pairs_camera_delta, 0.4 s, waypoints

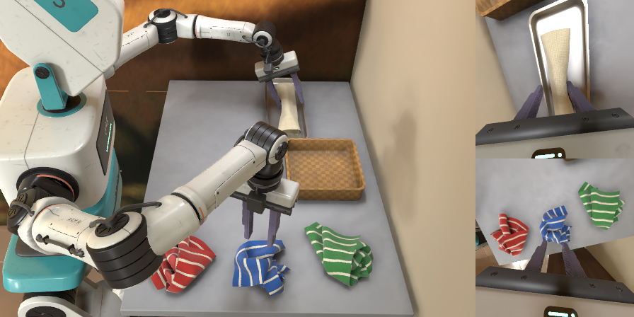R 47 162 975, -1 73 68, 92 27 -28, 40. L 172 -185 1510, 37 68 64, -93 26 26, 62. Base. Camera 938, 0 -73 -68

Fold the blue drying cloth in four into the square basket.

R: position x=+0 y=+0 z=+0 | L: position x=-23 y=-35 z=-36 rotation rx=+0.0 ry=-2.3 rz=+2.4 | base forward=+0 left=+0 turn_left=+0.0
